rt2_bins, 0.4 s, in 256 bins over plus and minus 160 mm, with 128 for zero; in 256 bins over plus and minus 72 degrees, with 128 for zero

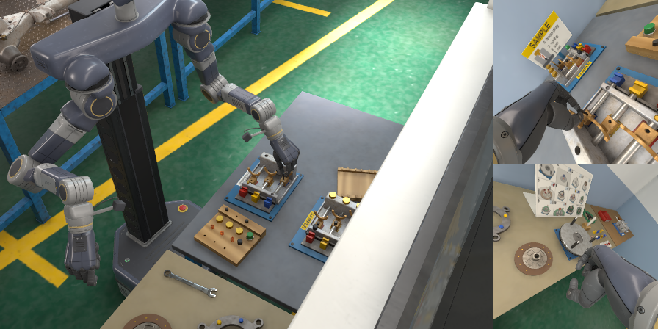R 356 -521 222, 0 0 -100, 67 -75 0, 10, tips 18 29 106, 18 65 108, 6 43 74, -10 40 66, -21 39 59. L 473 199 77, 4 4 -100, -98 21 -3, 0, tips 16 -37 124, 16 -56 125, 6 -45 63, -10 -43 56, -22 -42 51. Base. Camera 1122 -849 1358, -43 55 -71, 80 60 -2

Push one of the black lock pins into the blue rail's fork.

0 128 128 128 128 128 128 227 128 128 128 128 128 128 128 128 128 128 128 128 128 128 128 128 128 123 128 128 128 255 128 128 128 128 128 128 128 128 128 128 128 128 128 128 128 128 128 128
